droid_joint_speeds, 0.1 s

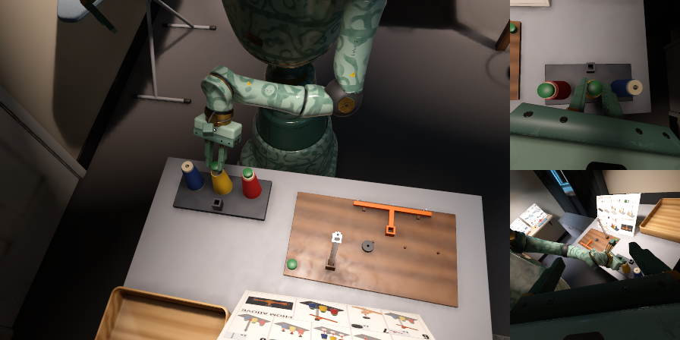R joints 60 47 -37 119 -92 74 -30, 401 -73 516, 7 91 -40, 96 -18 -23, 110. L joints 25 15 -49 105 36 -117 -78, 458 115 155, 52 17 -84, 27 -96 -3, 25. Torso joints 463. Base. Camera 719 589 1020, -31 -38 -87, -64 76 -10

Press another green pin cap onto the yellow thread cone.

[0.01, -0.01, -0.01, 0.00, -0.01, 0.00, 0.00, 0.00, -0.01, 0.05, -0.06, -0.08, -0.07, 0.17, -0.01, 1.00, 0.000, 0.000, 0.000, 0.00]
